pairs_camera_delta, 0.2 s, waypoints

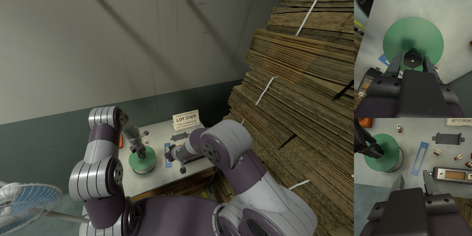R -39 213 717, -32 27 91, 82 -40 41, 52. L -243 243 798, 0 72 69, -73 -47 49, 58. Base. Camera 875, 0 -72 -70

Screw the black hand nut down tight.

R: position x=+0 y=+0 z=+0 | L: position x=+0 y=+0 z=+0 rotation rx=-0.1 ry=-5.4 rz=-5.3 | base forward=+0 left=+0 turn_left=+0.0
